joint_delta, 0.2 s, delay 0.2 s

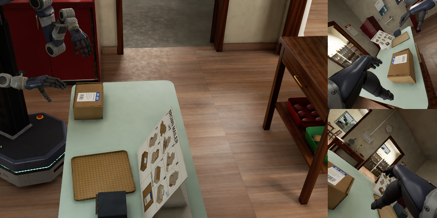R joints 83 70 -106 104 31 4 29, 554 -238 948, 68 27 -69, 57 40 72, 96, tips 15 -10 124, 21 105 125, 4 104 126, -12 102 122, -28 103 103. L joints 6 14 -11 133 19 -91 -9, 433 99 959, 30 -16 -94, -84 42 -34, 96, tips 15 9 124, 21 -104 124, 4 -103 125, -13 -101 122, -28 -102 103. Torso joints 529. Base. Camera 1725 -1373 2054, -37 71 -60, 87 49 4

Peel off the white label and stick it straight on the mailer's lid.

R486567501467527541539500t500498500i500501500m500503499r500505499l500501499 L514518513532524448505500t500503499i500498500m500497499r500494499l500498499 B500500500
